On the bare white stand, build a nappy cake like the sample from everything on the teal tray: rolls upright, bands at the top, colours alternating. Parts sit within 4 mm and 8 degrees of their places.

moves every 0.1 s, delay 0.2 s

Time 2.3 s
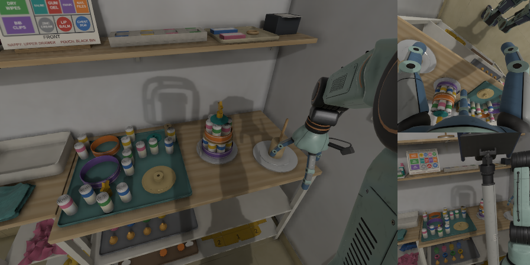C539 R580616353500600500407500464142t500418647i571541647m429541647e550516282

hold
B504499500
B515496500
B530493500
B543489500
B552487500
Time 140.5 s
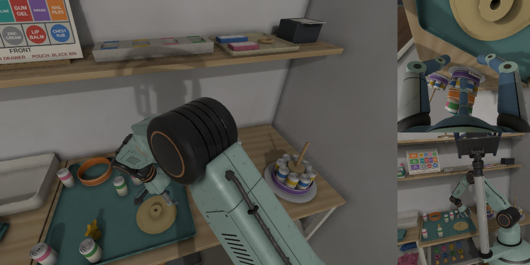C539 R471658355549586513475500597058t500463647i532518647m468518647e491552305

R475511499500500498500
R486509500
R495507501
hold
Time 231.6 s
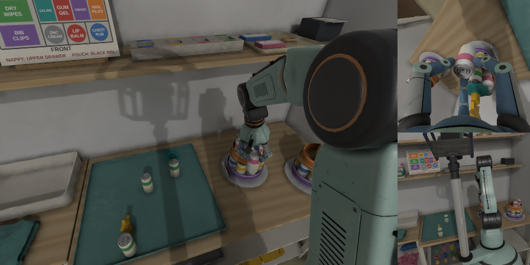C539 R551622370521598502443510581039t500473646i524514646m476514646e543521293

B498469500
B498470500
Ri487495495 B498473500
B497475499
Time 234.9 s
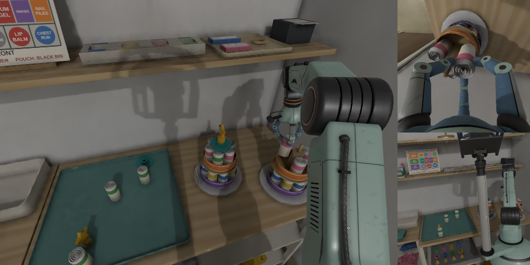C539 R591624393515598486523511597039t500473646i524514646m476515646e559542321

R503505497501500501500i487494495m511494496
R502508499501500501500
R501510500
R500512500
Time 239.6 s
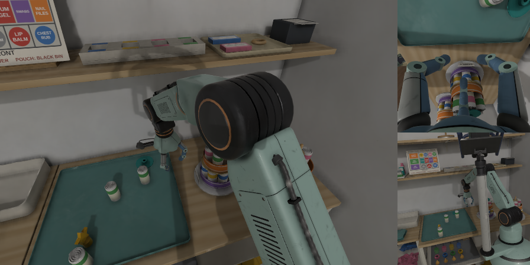C539 R467638379504600508524492597058t500463647i532518647m468518646e510541309

R448520515
R457520513
R467519511501500501500
R478516508
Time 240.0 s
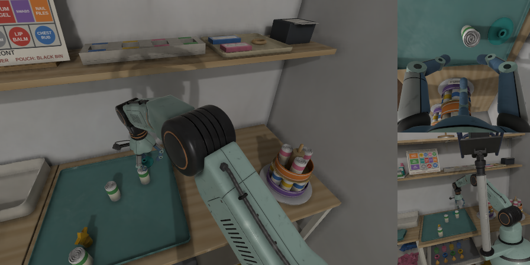C539 R444646386503600509524491597058t500463647i532518647m468518646e496560316

R488512504
R496508502
R499504501
hold
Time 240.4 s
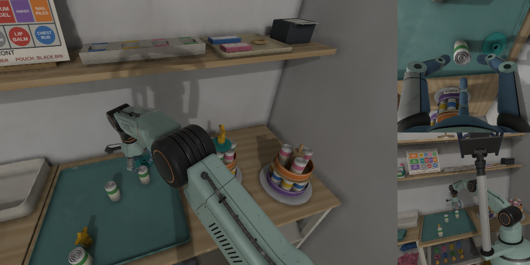C539 R438652388503600509524490596058t500463647i532518647m468518646e492569318

hold
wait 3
R500504500
R500509499
R501515499
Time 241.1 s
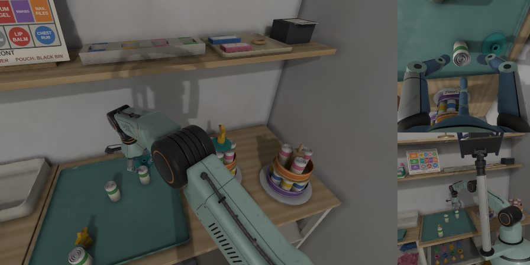C539 R438652388502600510524490596058t500463647i532518647m468518646e492569319

R501519500501500499500
R500517500
R500511500
R500505500
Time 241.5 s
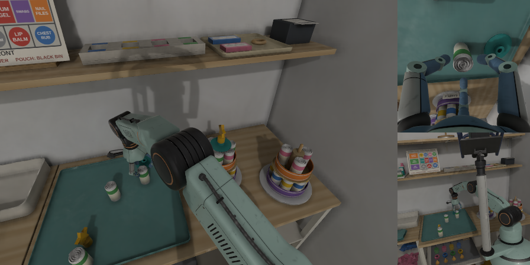C539 R438659388503599510524489596058t500463647i532518647m468518646e491572319

hold
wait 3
Rt500505500i495497500m504498500
hold
Rt500506500i495497500m504498500
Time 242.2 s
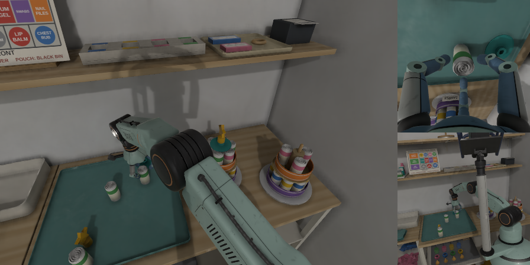C539 R438661388503599510524489596058t500463647i532518647m468518646e491572319

Rt500505500i495497500m504498500
Rt500505500i495497500m504498500
Rt500505500i495497500m504498501
Rt500501499i499500499m504498500
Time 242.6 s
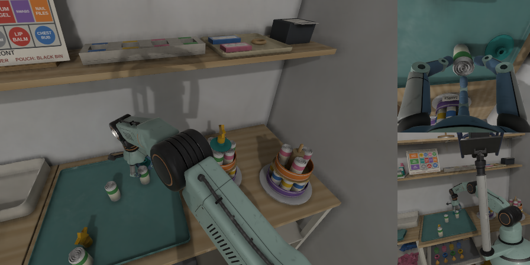C539 R438661388503599510524489596044t500470647i526515647m473516646e491572319

Rt500502499i497498498m502499499
Rt500506498i492495497m506496497
Rt500510497i487493495m510494496
R500498500t500511496i486492494m512493495
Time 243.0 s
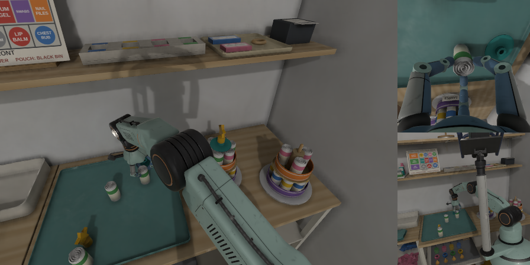C539 R438661388503599510524489596041t500471647i524514647m475515647e491572319

R501494500
R505489498500501501500i487492495
R511484496500503501500
R520479494500504500500
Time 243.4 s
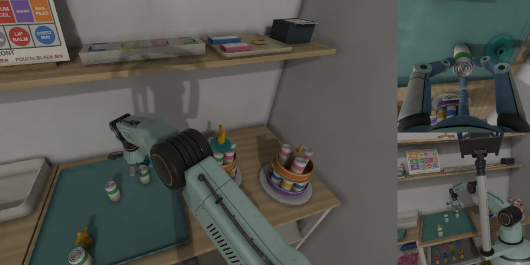C539 R439659388503599510525489596039t500473646i523514646m476514646e492569319

R531475491500505499500
R542473488500507500500
R551474485499509500500
R555476483499509500500
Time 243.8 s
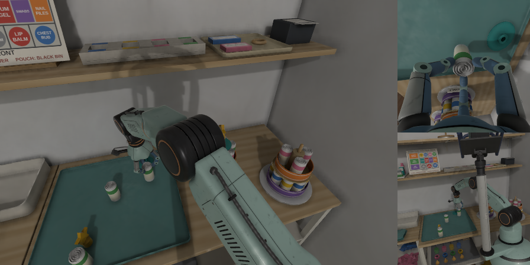C539 R449650384504599511531489594039t500473646i523514646m476514646e500553314

R556477483499510499500
R558476483499511499500i488491495m512494495
R559477484500511499500
R559479486500511499500
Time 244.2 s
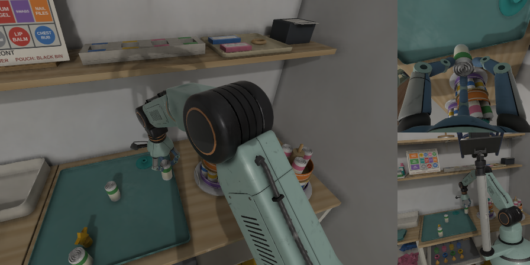C539 R473639377505599510545489589039t500473646i523514646m476514646e515535305

R561481487499513499500
R562482489499515500500
R562484492499516500500
R564486495499517499500
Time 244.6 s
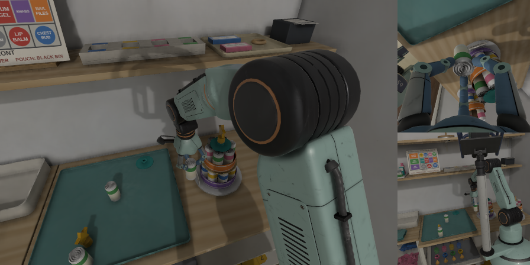C539 R499631370506599509560489579039t500473646i524513647m476514646e529524295

R564488498500517499500
R563489501500516499500
R564489505500515499500
R563491510499513499500
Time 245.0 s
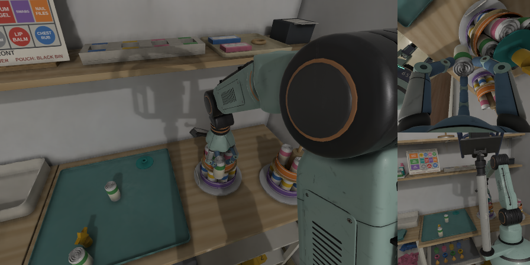C539 R526625368507599507578490562039t500473646i524513647m476514646e538520289

R564493514499512499500
R563494516500511499500
R564494517500511499500
R560496516500510499500
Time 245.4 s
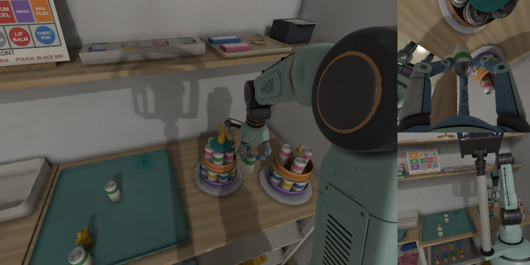C539 R553621372508600505588491546039t500473646i524513647m476514646e545520292

R554499515500509499500
R545502513500507499500
R534503510500506499500
R522504506
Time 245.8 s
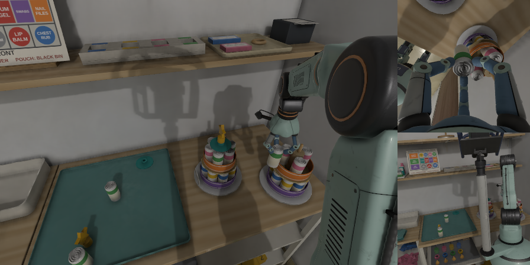C539 R578620378509600503594491533039t500473646i524513647m476514646e553524299

R510505503501501499500
R504504501500501499500
hold
hold
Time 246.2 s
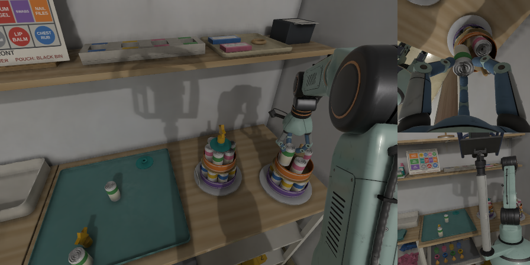C539 R586621380510599503595490529039t500473646i524513647m476514646e555526302

hold
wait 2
R502501501
R504502502501500501500
R506504503
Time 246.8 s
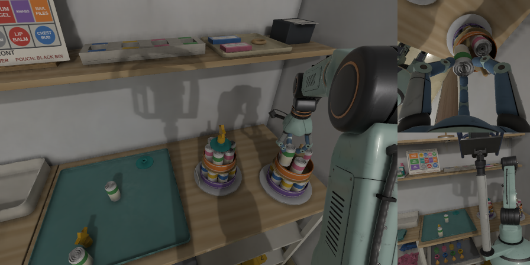C539 R586622380510599502595490528039t500473646i524513647m476514646e555527302

R507505504
R505507503500500501500
R503508501
R501510500
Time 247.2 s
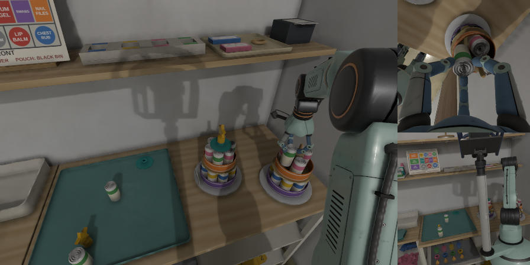C539 R589624381509600503595490528039t500473646i524513647m476514646e557528304

R500511500
R500510500
R500508500
hold
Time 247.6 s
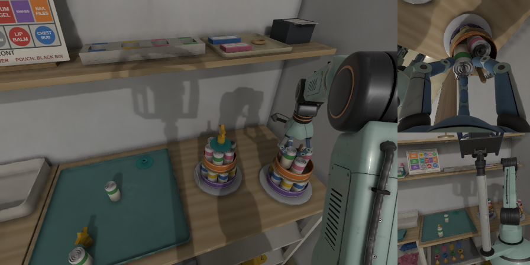C539 R589628382508600503596491528039t500473646i524513647m476514646e558529306

hold
hold
Rt500505499i493496498m506496498
Rt500501500i499500500m501500500
Rt500498500i502501500m498501500
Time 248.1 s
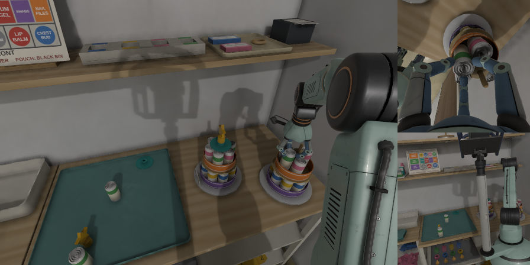C539 R589630382508600503596491528039t500473646i524513647m476514646e558529306

Rt500496500i503502500m497502500
Rt500492500i508504500m493504500
Rm493504500
Ri505503500m496502501
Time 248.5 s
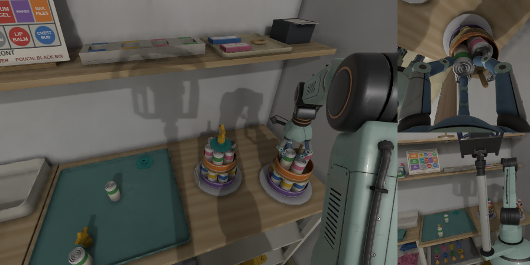C539 R589630382508600503596491528045t500469647i526515647m474516646e558529306

hold
R500498499
R499495499
R495492498
